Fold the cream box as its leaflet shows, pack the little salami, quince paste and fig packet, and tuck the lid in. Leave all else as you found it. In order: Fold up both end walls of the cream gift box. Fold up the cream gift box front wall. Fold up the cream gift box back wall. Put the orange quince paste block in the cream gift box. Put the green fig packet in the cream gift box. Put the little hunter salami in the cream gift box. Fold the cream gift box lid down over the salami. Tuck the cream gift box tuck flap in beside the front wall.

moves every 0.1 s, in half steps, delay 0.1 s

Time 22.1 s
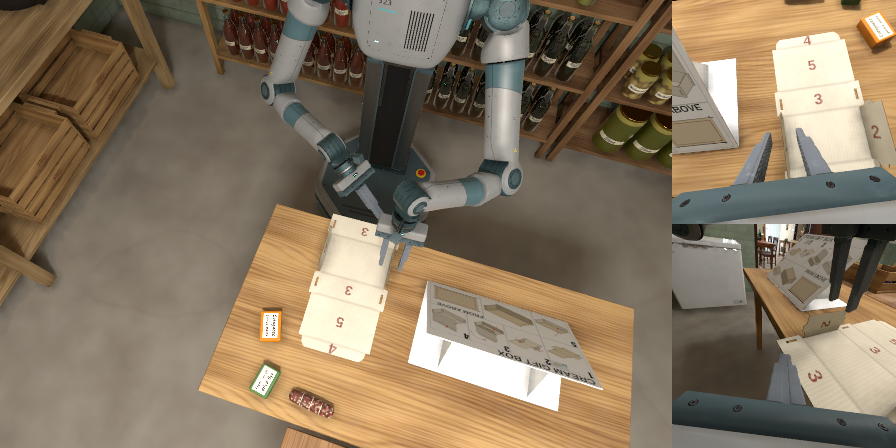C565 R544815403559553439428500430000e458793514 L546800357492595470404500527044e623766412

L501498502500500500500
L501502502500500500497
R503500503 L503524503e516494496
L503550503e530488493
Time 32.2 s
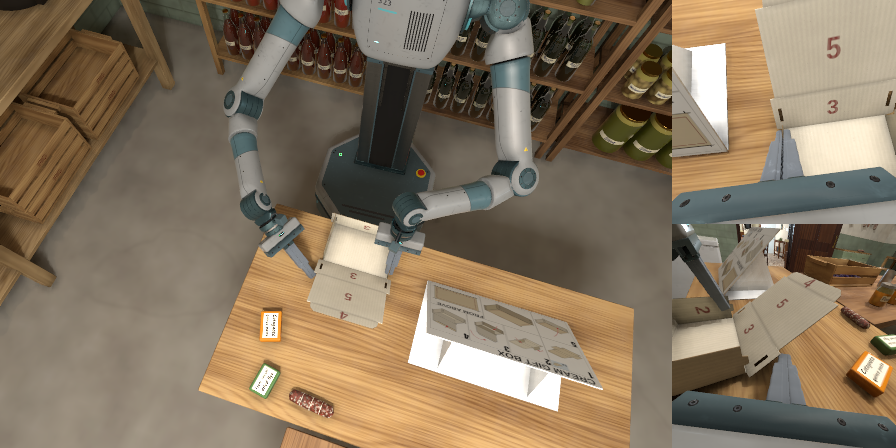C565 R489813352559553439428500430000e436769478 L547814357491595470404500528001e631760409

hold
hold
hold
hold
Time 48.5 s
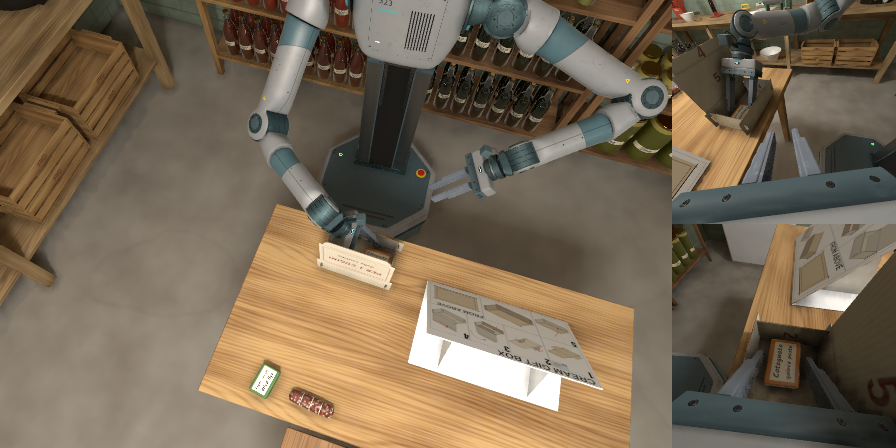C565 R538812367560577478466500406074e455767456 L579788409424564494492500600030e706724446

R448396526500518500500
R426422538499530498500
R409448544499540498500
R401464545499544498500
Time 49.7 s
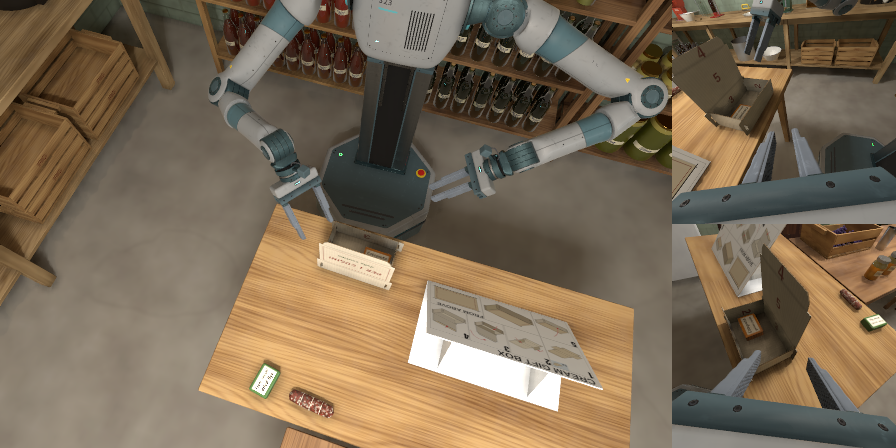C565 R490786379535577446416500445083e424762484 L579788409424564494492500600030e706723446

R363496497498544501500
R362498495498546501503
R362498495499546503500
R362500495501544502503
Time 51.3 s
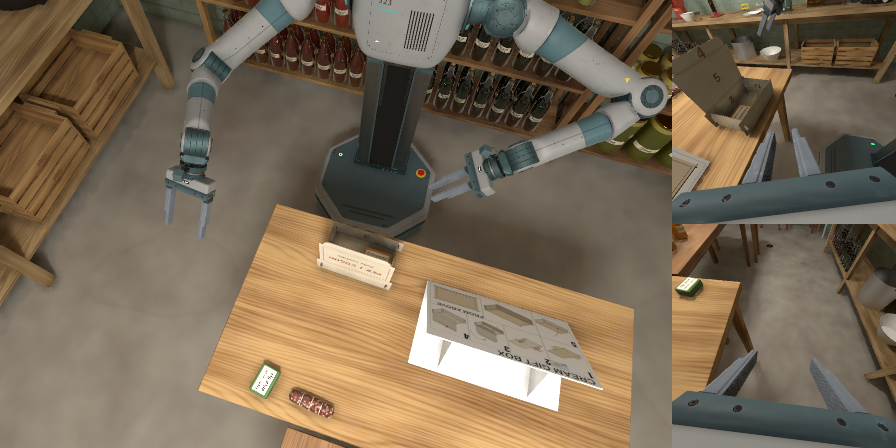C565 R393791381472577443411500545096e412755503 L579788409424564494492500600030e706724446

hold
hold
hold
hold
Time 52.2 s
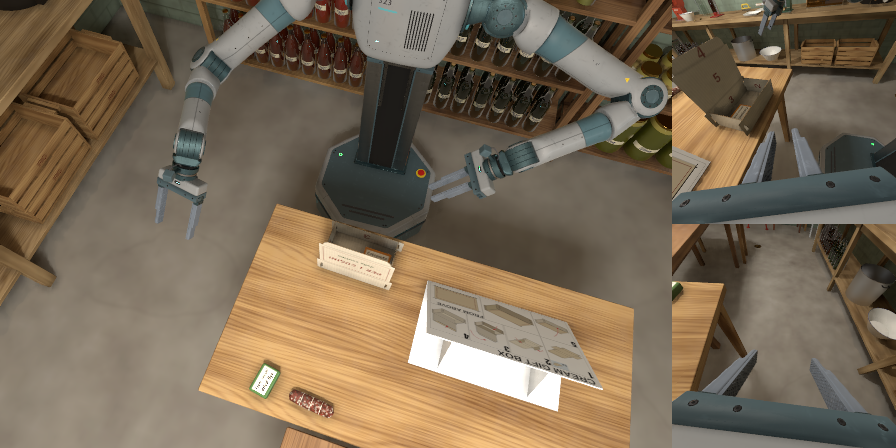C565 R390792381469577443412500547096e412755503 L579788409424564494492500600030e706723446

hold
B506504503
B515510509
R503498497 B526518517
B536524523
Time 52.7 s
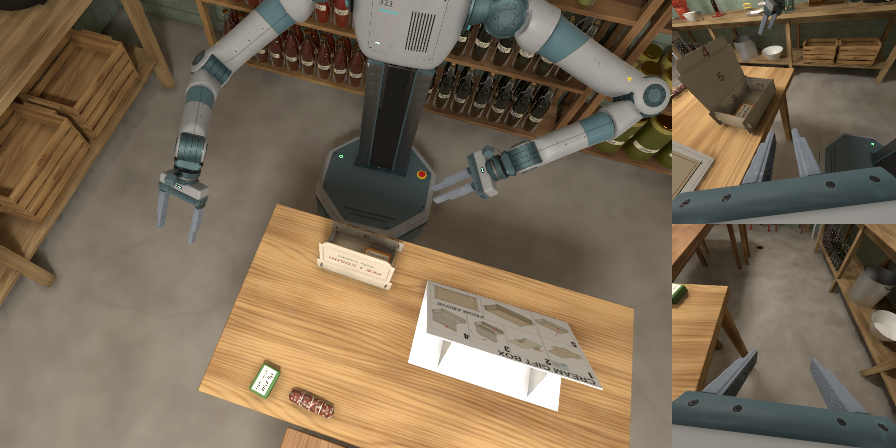C565 R393792375471576442411500546096e413755498 L581787406424565492490500600030e707724445

B544531528
B550535531
B553538534
B555538535
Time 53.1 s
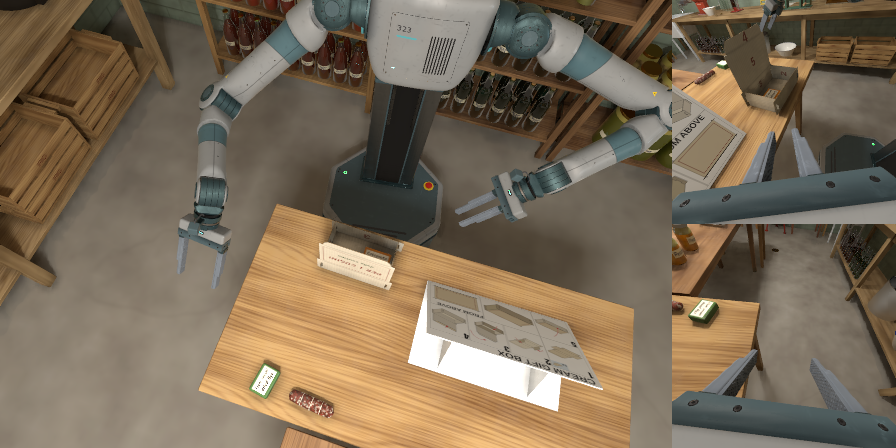C565 R414792339475577441408500538096e423756467 L599788386425565486482500598030e720724437

B553537534
B550535532
B544531528
B537526524
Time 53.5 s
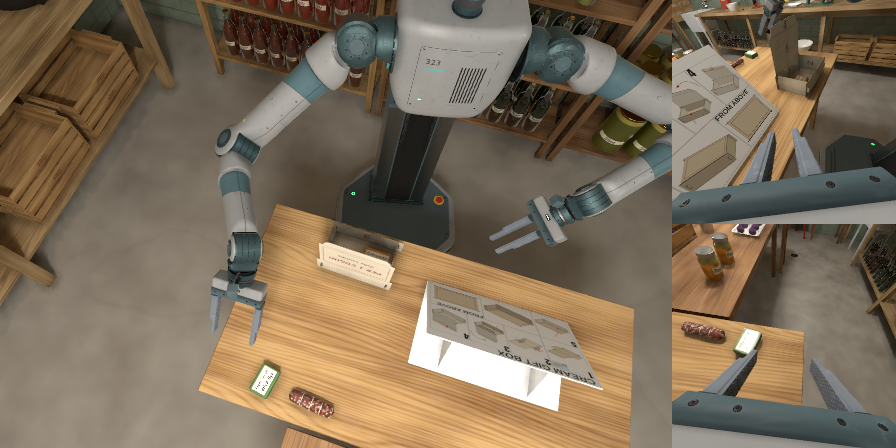C565 R445792297481577439404499528096e442755422 L624788364427564479472500596030e741723426

B527519518
B517511511
hold
hold
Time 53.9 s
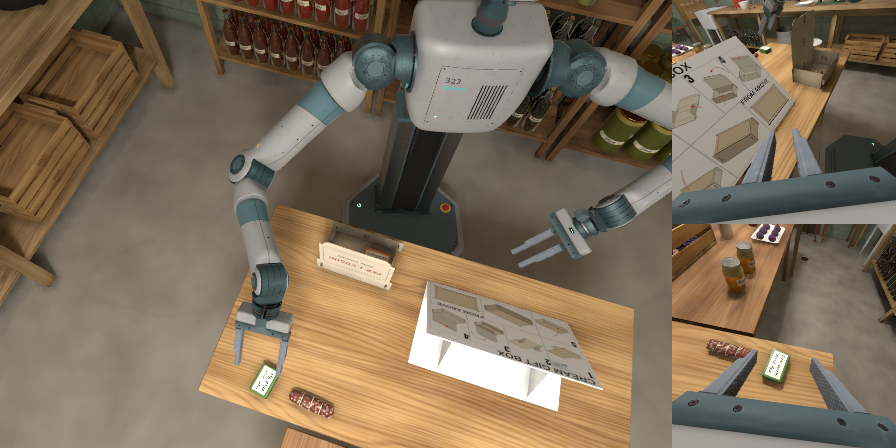C565 R457792284483577438403499525096e448755409 L634788357427564476469500595030e748723424

hold
hold
hold
hold
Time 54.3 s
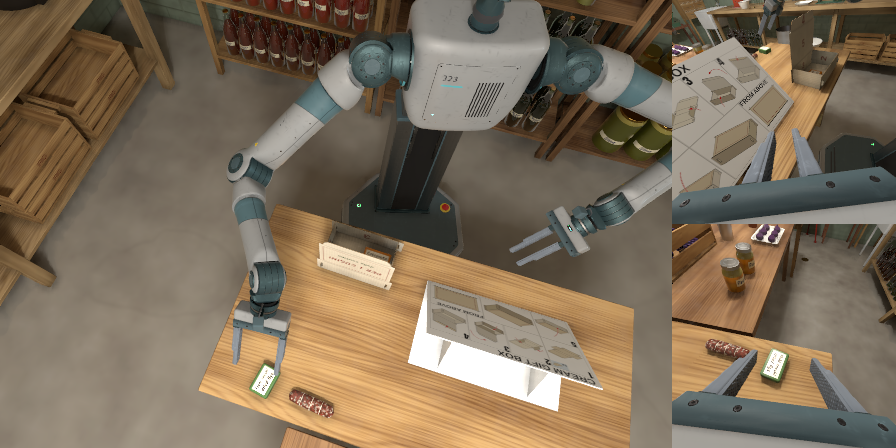C565 R456792285484576438403500525096e448755409 L632788358427564476468500595030e747723424

hold
hold
L498498504
hold
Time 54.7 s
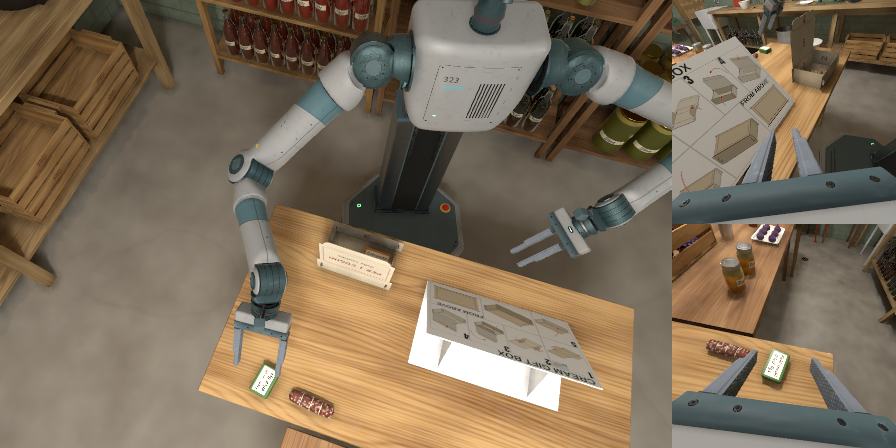C565 R456792285484577438403500525096e448755409 L633788358427564476469500595030e747723424

hold
hold
R508536495500504500500
R513574489500508500500
R516604482500510500500
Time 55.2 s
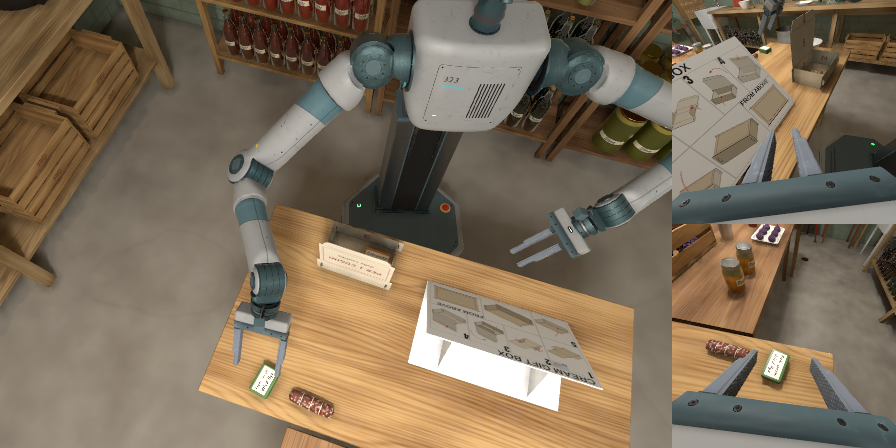C565 R456795284483577438403500526096e451758408 L633788358427564476469500595030e747724424

R511600475500510500500
R503592470
R494580468
R491558473498500500500
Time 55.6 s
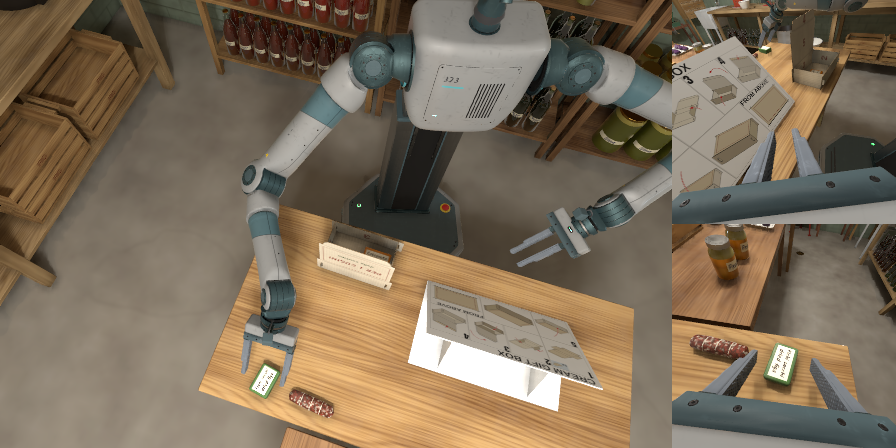C565 R458811280480577439405500530096e457763405 L633788358427564476468500595030e747724423

R492534483
R497514492
hold
hold
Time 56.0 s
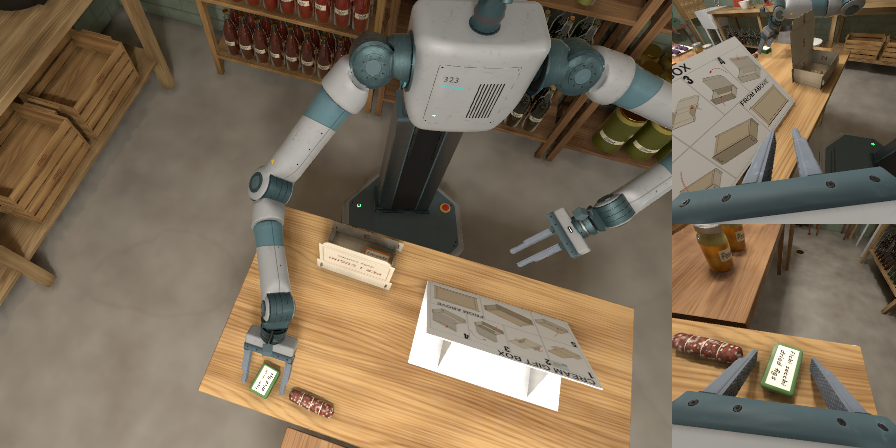C565 R457819276480577439405500531096e461765402 L633788358427564476468500595030e747724424

R500498502500500500460
R500498502500500500460
R500498502500500500460
R498500502500500500486
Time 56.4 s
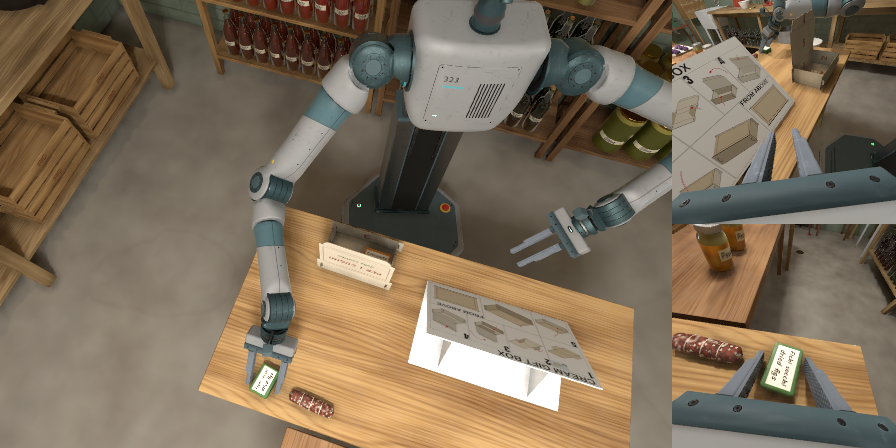C565 R457819276480577439405500530060e461765402 L633788358427564476468500595030e747724424

hold
hold
R501454510
R504412520
R506380540498492500500
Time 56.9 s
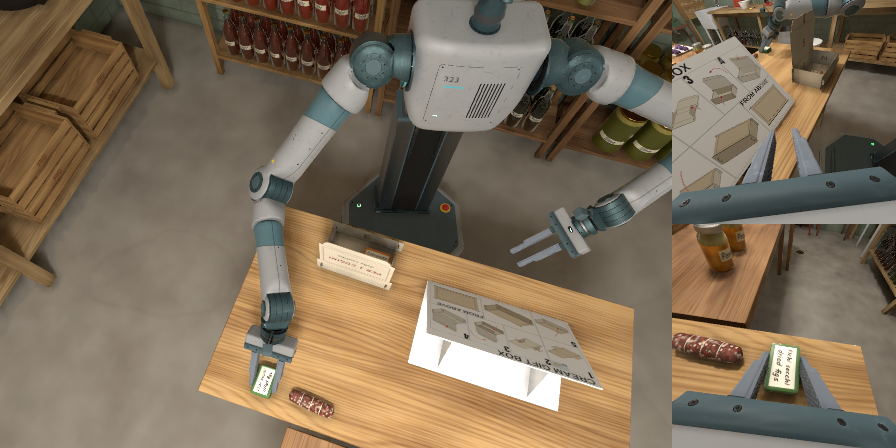C565 R457818277480577439405500530054e461765403 L633788358427564476468500595030e747724424

R507388562500480500500
R503418582498468498500
R502448594498458498500
R503474600498454498500
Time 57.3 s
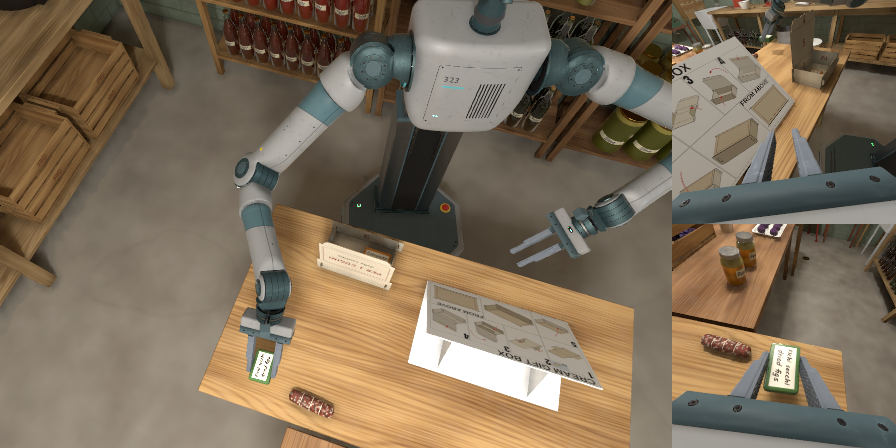C565 R458800285485576437402499522054e450758411 L633788358427564476469500595030e747723424

R503484602498452498500
R503488604500452498500
R506490606500450500500
R508490608498450500500
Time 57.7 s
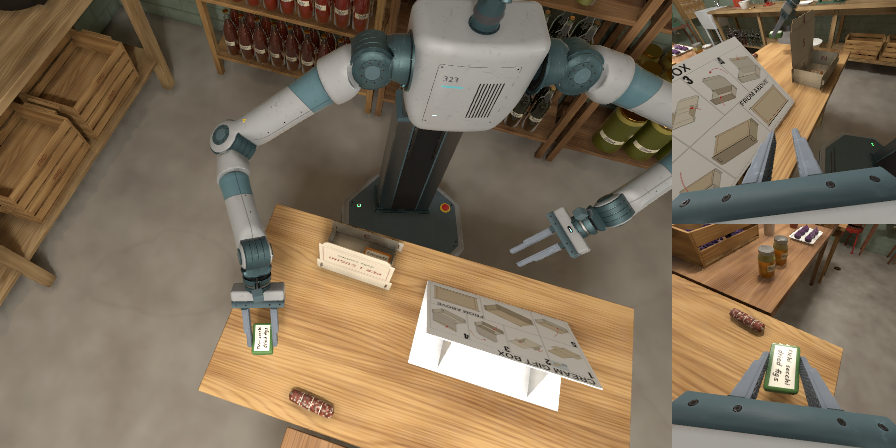C565 R458797303504575434400500495054e435746430 L632788358427564476469500595030e747724424

R510490608498452498500
R514492611500452498500
R516492611500454498500
R517492597500458500500
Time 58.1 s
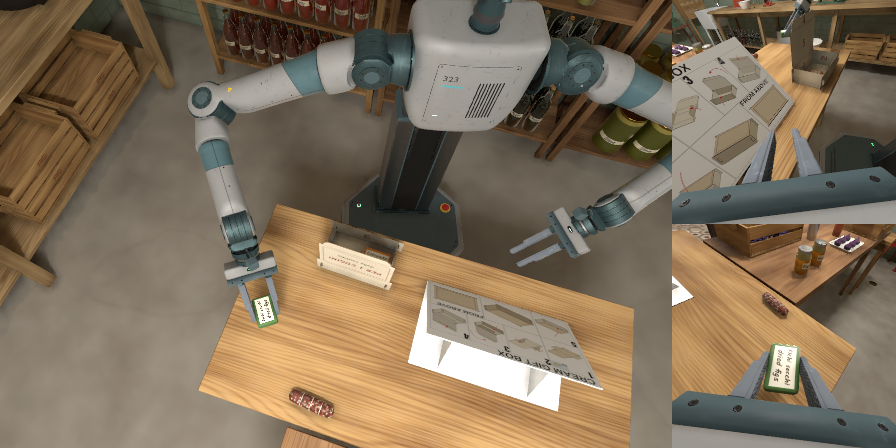C565 R460796321522575437406500466054e424726444 L632788358427564476469500595030e747724423

R515492581500466500500
R515494567500472498500
R515494563500474498500
R515496565500474500500e498412480 Le500502500
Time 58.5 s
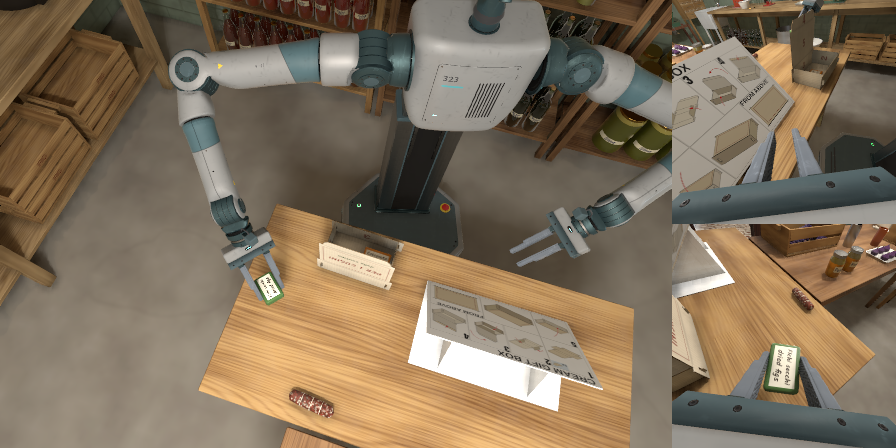C565 R462795336536575444416500446054e420702446 L632788358427564476469500595030e747724423

R514496569500472500500
R516494573498472500500
R522494588500466500500
R532496605500460500500
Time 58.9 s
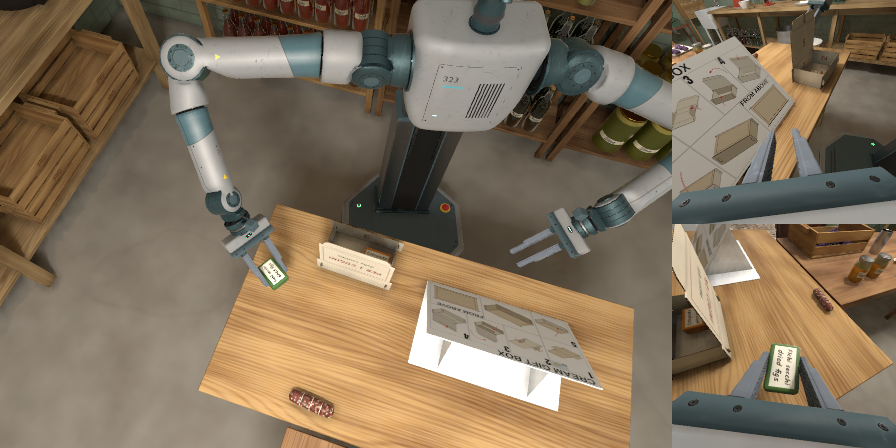C565 R465795349545574451427500432054e420687444 L632788358427564476469500595030e747724424

R543496616500456500500
R557498618500454500500
R578498608500454500500
R599500594502458500500
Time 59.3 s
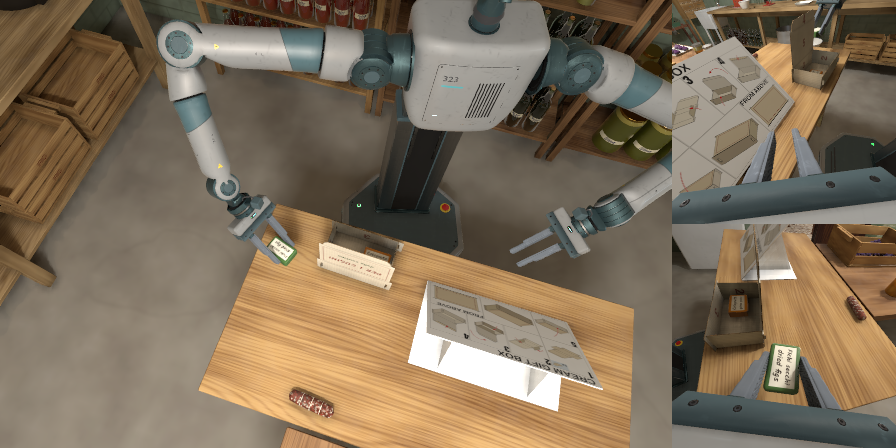C565 R471795366555575462443499418054e420682447 L632788358427564476469500595030e747724423

R610498562502468500500
R610498534502478502500
R604498511502486502500
R597500499
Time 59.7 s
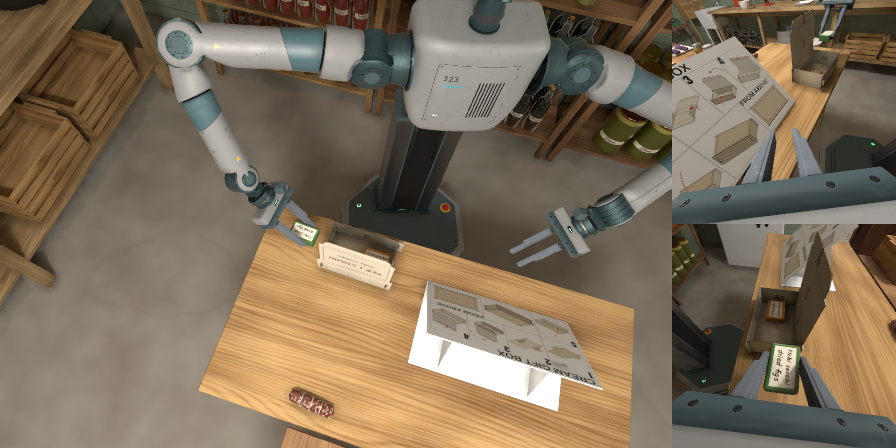C565 R489795378561575475462500408054e420681445 L632788358427564476468500595030e747724423

R590500492500494500500
R587498488
R583498485500498502500e504662552
R579498483e519690558
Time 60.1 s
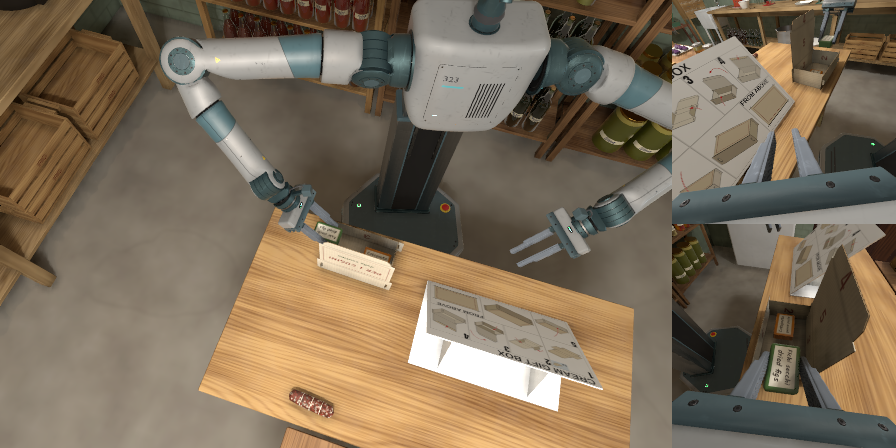C565 R506795377562576479466501406054e419693443 L632788357427565476469500595030e747724423

R572500482e530682539
R553500486498502502500e528622515
hold
R510498499
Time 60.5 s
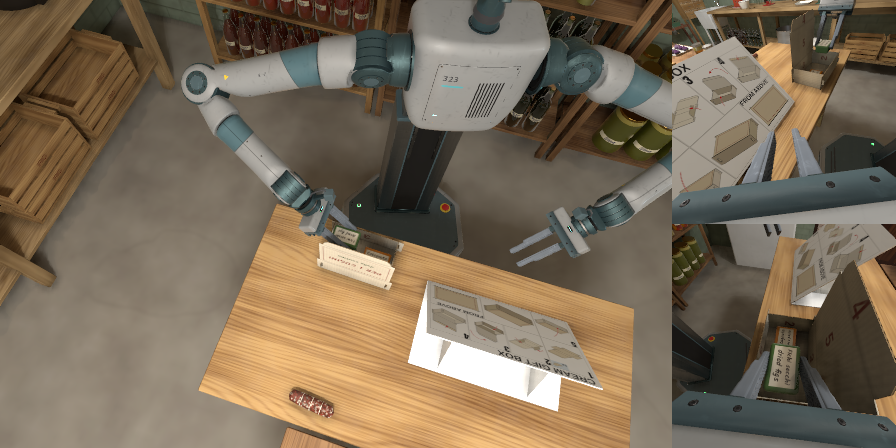C565 R518795375561576479466500406054e423722451 L632788358427565476469500595030e747724423

hold
hold
R498526502
R498556500
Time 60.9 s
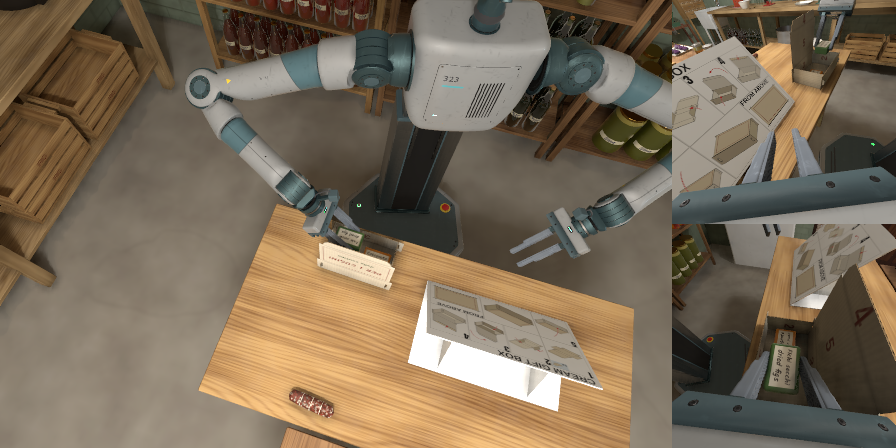C565 R520795374560577478466500406054e424724451 L632788358427564476468500595030e747724423

R498578500
R498578500
R498576502
R500572502
